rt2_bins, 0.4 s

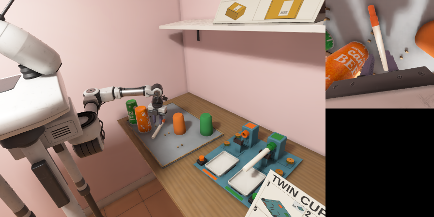R 648 233 876, -10 13 -99, 63 -76 -16, 31. Base. Camera 271 -697 1508, 37 80 -48, 86 -48 -15

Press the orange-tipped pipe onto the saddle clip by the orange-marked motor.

0 128 128 120 128 128 128 183 128 128 128
